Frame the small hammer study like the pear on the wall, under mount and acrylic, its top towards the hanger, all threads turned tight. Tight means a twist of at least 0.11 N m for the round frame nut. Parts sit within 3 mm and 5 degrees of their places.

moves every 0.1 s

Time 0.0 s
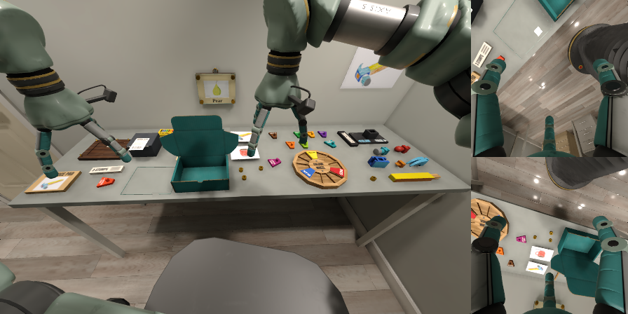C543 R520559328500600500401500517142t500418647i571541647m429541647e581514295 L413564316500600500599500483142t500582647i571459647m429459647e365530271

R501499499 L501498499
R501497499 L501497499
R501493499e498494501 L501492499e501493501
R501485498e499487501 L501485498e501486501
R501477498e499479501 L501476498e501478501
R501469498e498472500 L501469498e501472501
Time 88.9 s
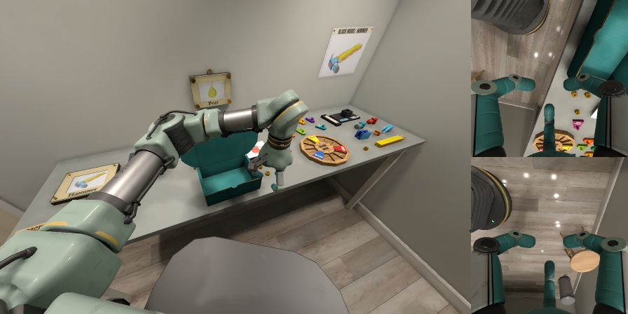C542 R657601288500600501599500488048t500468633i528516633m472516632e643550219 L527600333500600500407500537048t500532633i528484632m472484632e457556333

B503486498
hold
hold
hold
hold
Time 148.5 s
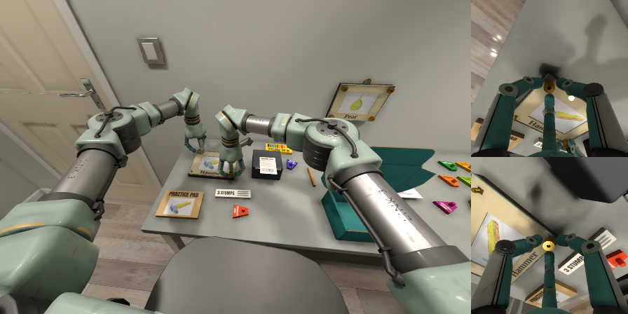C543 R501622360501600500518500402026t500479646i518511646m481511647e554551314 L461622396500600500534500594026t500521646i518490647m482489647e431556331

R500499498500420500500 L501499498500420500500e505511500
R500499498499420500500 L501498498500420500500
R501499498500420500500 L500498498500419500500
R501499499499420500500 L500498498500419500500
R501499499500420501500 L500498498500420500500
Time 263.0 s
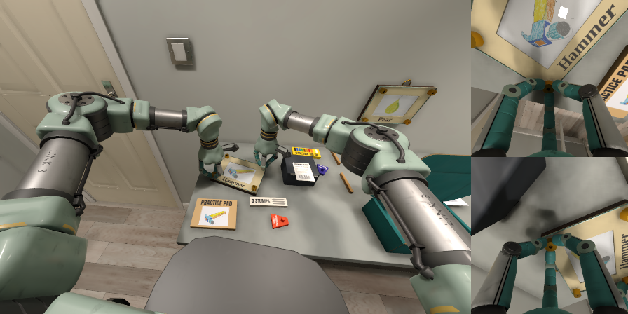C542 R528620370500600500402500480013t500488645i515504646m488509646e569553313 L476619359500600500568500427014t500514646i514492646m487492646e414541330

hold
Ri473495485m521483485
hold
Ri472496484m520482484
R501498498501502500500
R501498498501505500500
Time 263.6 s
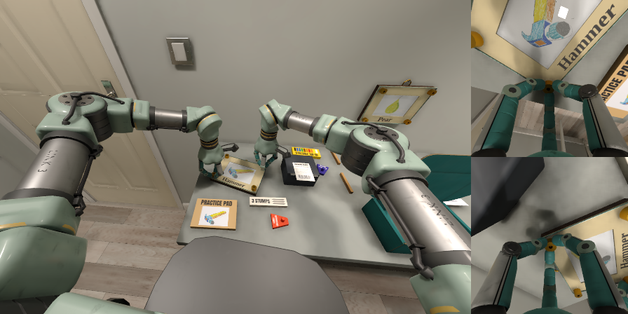C542 R528620370500600500402500481012t500488645i515505646m487508646e569553313 L476619359500600500568500427014t500514646i514492646m487492646e414541330

R501498499500508500500
R500498499500510500500i472496484m522487485
R499498499500509500500m524494487
hold
hold
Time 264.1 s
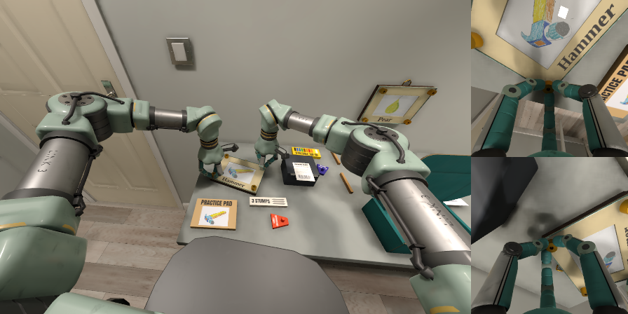C542 R528620371500600500400500491011t500490645i514507646m485502645e569553313 L475619359500600500568500427014t500514646i514491646m487492646e414541330

Rt500513492i473494484m525494486 Lt501496498i486511491
Lt501496498
R499498498500501501500 Lt501496498
Rt500512493m526495485 Lt501496498
Lt501496498
R500498498500497500500t500509495i476495487m522498489 Lt501496498
R500498498500490500500t500507497i478496489m520499491 Lt501496498
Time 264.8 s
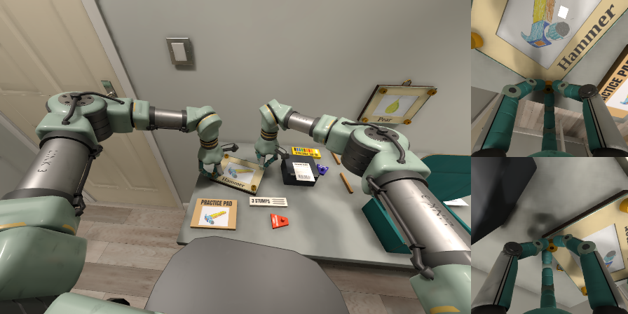C542 R528620371500600500400500491011t500490645i514507646m486503645e570553313 L475619358500600500568500427014t500514645i514491646m487492646e414541330

R500498498500487500500t500505498i480497490m518500492 Lt501496498
Rt500503498i481498491m517501493 Lt501496498
Ri483497492m517503494 Lt501496498
Rt500502499i484496492m516504494 Lt501496498
Rt500502499
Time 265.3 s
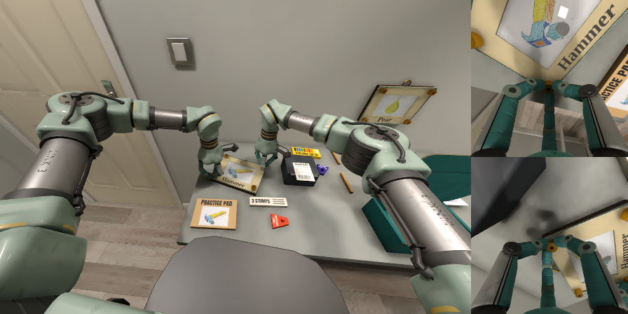C542 R528619371500600500402500480012t500489645i514508646m486503646e569553313 L475619358500600500568500427014t500514645i514492646m487492646e414541330

Ri485496492m516504494 Lt501496498m513501494
Ri485496493m515504495 Lt501496498
Rt500501500 L501498499500505500500t501493497i480514486m516503492
L501498499500512500500t501493497m517503492
L501498499500519500500t501493497i481513487
L502498499501523500500t501493497i482513488
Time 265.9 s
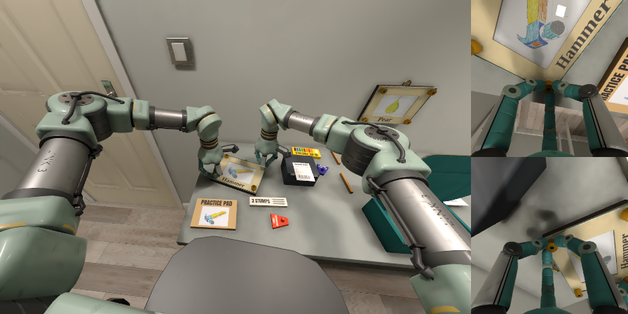C542 R528619371500600500402500480012t500489645i515509646m486503646e569553313 L475619359500600500560500420013t500513645i513491646m487493646e414541330

L502498499501525500500t501493497i483513488
Ri486496493 L502498499501526500500t501493497i483514488
R501499498 L501498499500499500500t501493497m519501491
hold
hold
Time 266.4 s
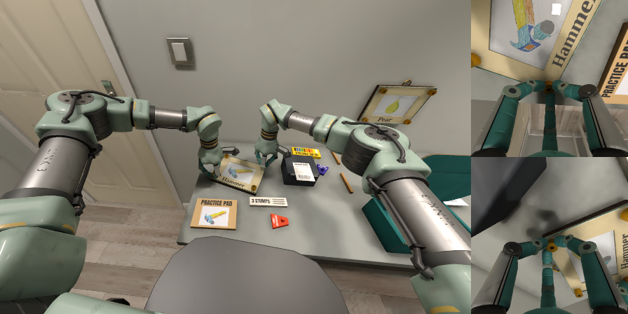C542 R528619371500600500402500480012t500489645i515509646m486503646e569553313 L475619359500600500550500414013t500514645i512491646m486493646e414540330

hold
hold
Ri485495493 L501498499500504500500t501493497i484515489m519500492
L501498498500509500500t501488494i476519481m525504487
L501498498501513500500t501487493i475520479m526505485
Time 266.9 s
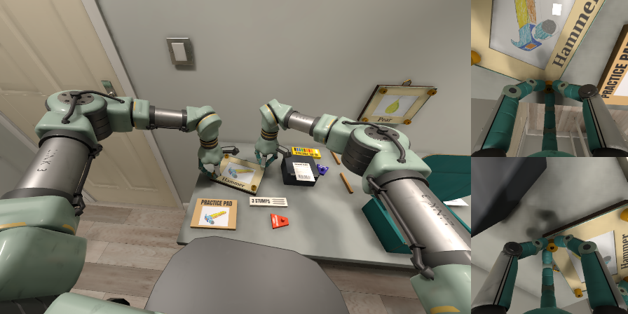C542 R528619371500600500402500480012t500489645i515509646m486503646e570553313 L475619359500600500549500413013t500514646i513491646m487493646e414540330

L501499498501514500500t501487493
Ri487495494m513504496 Lt501487493i477519482m526504485
Ri486495493m514504495 L501498499500507500500t501487493
Lt501487493
hold
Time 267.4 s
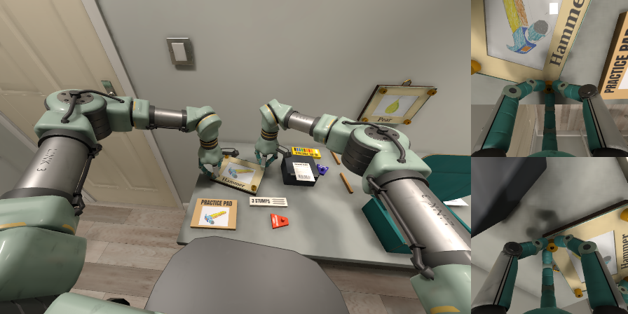C542 R528619371500600500402500480012t500489645i515509646m486504646e570553313 L475619359500600500540500408013t500513645i513491646m487493646e414540330

Rt500499500i489496495m510504497
hold
Rt500501499i488495494m513504496
Rt500504498i490494495m510499496 L501498499500503500500
L501498499500506500500
L501498499500509500500i478520481m526503485
L501498499501510500500
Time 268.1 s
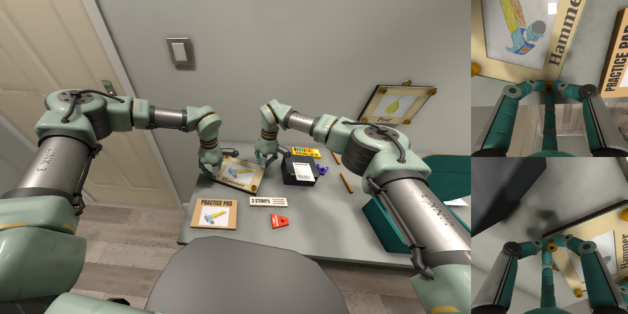C542 R528620371500600500402500480012t500489645i515508646m485503646e570553313 L475619359500600500536500407013t500513645i513491646m487493646e414540330

Ri489496495 L501498498501508500500
hold
hold
Rm511500496 Li476521479m523506487
R501498499 Lt501483491i479518482m507510495
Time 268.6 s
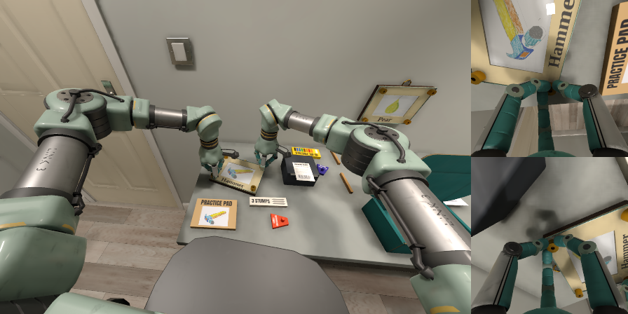C542 R528620370500600500402500480012t500490645i515508646m485504646e569553313 L476619359500600501529501404007t500514645i509499642m504489639e414539330

Rt500502499i489495495 Lt500486493i485502493m503515496
Lt500489494i487500495m500513498
Rm511498495 Lt500502503i504490507m485503509
Rt500503499i488494494m511497495 L500499499t500513502i516488506m477492508
L499498499t500514502i516487505m476491508
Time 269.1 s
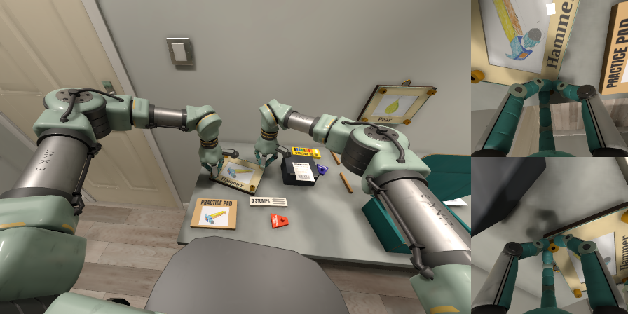C542 R528619371500600500402500480011t500491644i515508647m486504646e569553313 L476619359501600501529501404004t500512646i509503643m504492639e414539330

L499497499m475490507
Ri487494494m512497495 L499494499499498501500t500505500i504493501m476492506
L499493499499494501500m477494506
L498492500499486500500m479496504
L498490501500480500500m498503501
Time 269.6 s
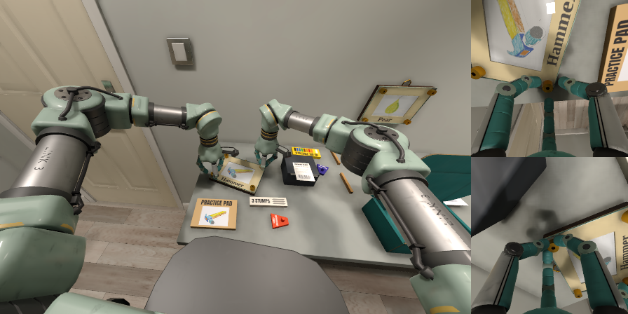C542 R528619371500600500402500480011t500491644i515507647m486504646e569553313 L475617359500600500533500406039t500525647i521488647m471483648e414538329

Ri487495494 L498491502500475500500m506504499
L499493502500474500500m509504499
L499496502500473500500
L499498500500477500500
hold
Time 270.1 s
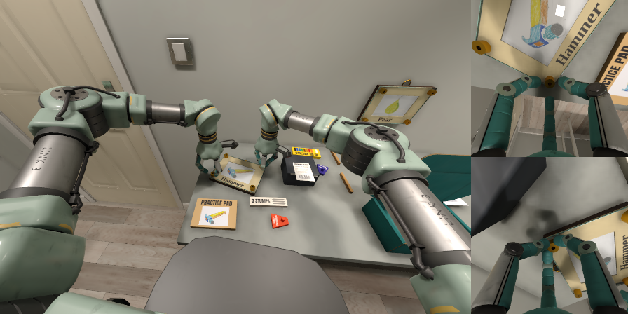C542 R528619371500600500402500480011t500491644i515507647m486504646e569553313 L475615360500600500562500421034t500525647i521488647m477487647e413538329

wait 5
Ri486496494
L501499499
hold
hold
Rt500501499i493498497m506499497 L501501499t500498499i497502499m503501499
Rt500499500i500499500m501500500 L501504499t500495498i493504497m507504497
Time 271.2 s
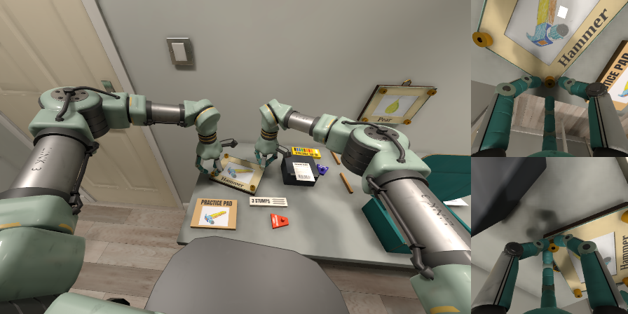C542 R528619371500600500402500480011t500491644i515508647m486504646e569553313 L474615360500600500567500426034t500525647i521488647m478488647e413538329

R500499498t500498500i501501500m499501500 L501507499t500499500i497501499m502501499
R499499498t500497500i502501500m498501500 L501508499t500496499i495502498m505503498
R497500498t500496500i503502500m497502500 L501508499t500503501i503498501m497498501
R495500498t500491501i505504500m494505500 L500508499t500501501m498499502
Rt500491501m495505500 L500507498i504498502
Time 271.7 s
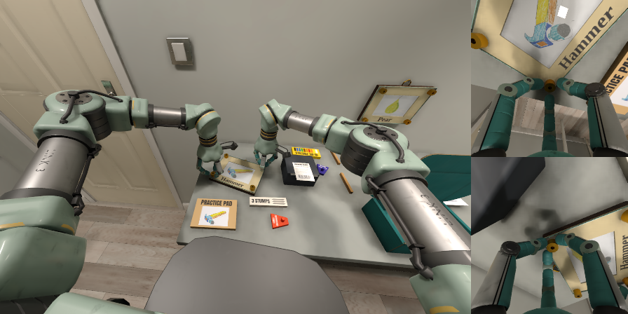C542 R527620371500600500402500480020t500486645i519510647m482507646e569553313 L475618360500600500567500425028t500523646i518490645m481489646e413540329

R496499498t500492502i501502500m498504501 L500505498
Rt500495501m500503500
Rt500497501
hold
hold
Ri500500499
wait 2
R501499499
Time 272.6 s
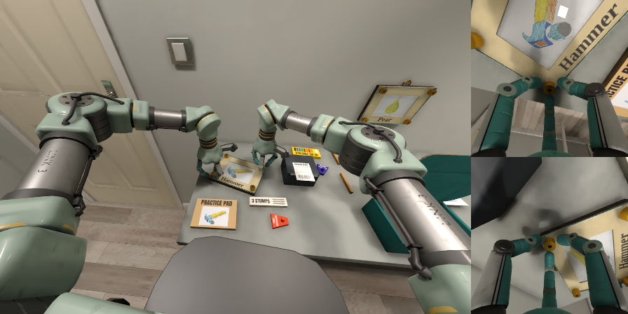C542 R526620371500600500402500480029t500477646i520511646m480511646e568553314 L474620360500600500567500426030t500523647i520488647m480489647e413541330

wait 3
Rt500504500i498499500m503498500 Lt500496500i496502500m505502500
Ri497498500 Lt500495500i495503500m505503500
Rt500505500m504498500 L501498499t500495500m505503500
Rt500504500i497498500m504498500 Lt500495500i495503500m501501500
Rt500504500i497498500m504498500 Lt500495500i495503500m501501499
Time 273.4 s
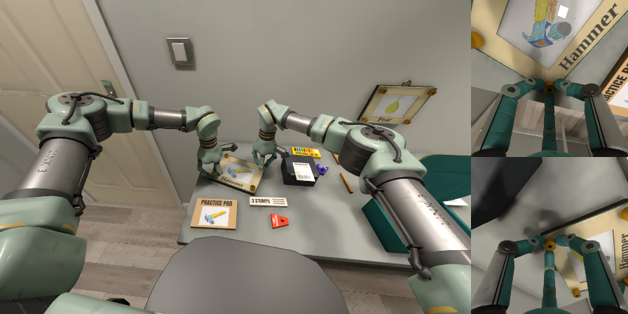C542 R526620371500600500402500480021t500482646i517510646m484509646e568553314 L474620360500600500567500426021t500518647i515491647m483490648e414541330

Rt500504500i497498500m504498500 Lt500495500i495503500
Rt500505500i496498500m504498500 Lt500499499i498501499m503502498
Rt500499500i501501500m504498500 Lt500496497i494503496m507504497
Rt500502499i497498499m502499499 Lt500495497i493504496m508504497
Rt500505497i493496496m506496496 Li495504497m506503498
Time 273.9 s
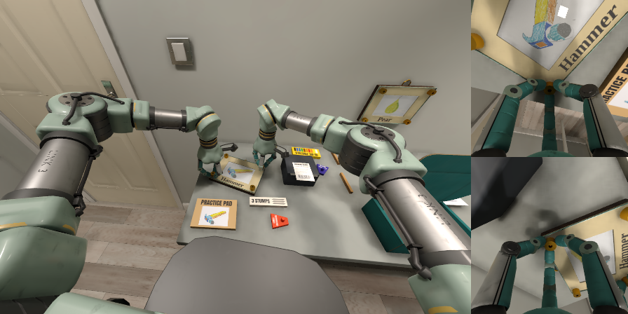C542 R526620371500600500402500480017t500484647i516509647m487508647e568553314 L475620360500600500567500425015t500516646i513493646m486492646e414541330

Rt500507497i491495496m507496496 L500498499i494504497m506503498
Ri492495496 Lt500494498i493504496m507504497
Li492504496
hold
Ri493495497 Lt500494497
Lt500493497i492505496
Lm508504496
hold
Lm509505496
Lt500491496i489506494m511506495
L500498499500504500500t500486493i483510489m517510490
L500498499500508500500t500483491i479512486m520512487
Ri494494497 L500498499500512500500t500483490m521512486
L500498498501513500500t500481490i478513485m523512485
